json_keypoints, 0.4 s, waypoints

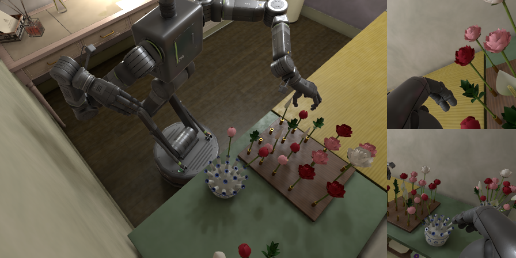R 94 -377 419, 26 44 -86, 96 -10 25, 96, tips 15 -12 123, 21 106 124, 4 106 125, -13 107 122, -28 104 102. L 613 123 237, 20 6 -98, -94 -26 -21, 51, tips 15 -14 124, 24 -80 125, 6 -80 126, -10 -40 66, -22 -39 59. Base. Camera 637 -699 1092, -35 43 -83, 81 58 -3
{"right": {"points": [62.9, -430.0, 521.8, 38.5, -371.2, 404.7, 150.3, -382.4, 433.3], "thumb": [14.9, -12.0, 123.1], "index": [21.1, 105.7, 124.2], "middle": [4.0, 106.3, 125.3], "ring": [-12.5, 106.7, 121.6], "little": [-28.2, 104.4, 102.2]}, "left": {"points": [589.4, 116.0, 354.5, 579.7, 113.5, 229.8, 646.8, 131.6, 244.4], "thumb": [15.0, -13.8, 124.3], "index": [23.9, -79.6, 125.0], "middle": [6.4, -80.0, 125.5], "ring": [-9.9, -40.0, 65.8], "little": [-21.7, -39.3, 59.4]}, "base": [0.0, 0.0, 0.000]}

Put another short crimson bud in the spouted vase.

{"right": {"points": [62.8, -429.7, 521.9, 38.5, -371.1, 404.7, 150.4, -382.2, 433.3]}, "left": {"points": [596.2, 117.5, 322.3, 591.3, 116.3, 198.6, 649.1, 131.9, 211.2], "thumb": [15.0, -19.0, 124.3], "index": [23.9, -74.6, 125.0], "middle": [6.4, -73.3, 125.5], "ring": [-9.9, -39.9, 65.8], "little": [-21.5, -39.4, 59.5]}}
